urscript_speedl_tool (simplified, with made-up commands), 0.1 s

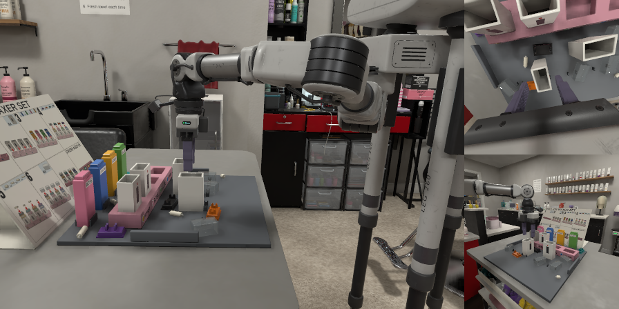R -99 247 828, -1 100 0, -3 0 100, 54. Base. Camera 379, 1 26 96, 100 -2 0

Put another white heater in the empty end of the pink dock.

speedl(in_tool([0.000, 0.000, 0.000, 0.00, 0.00, 0.00]), a=5)
rq_move(131)
set_base([0.000, 0.000, 0.00])
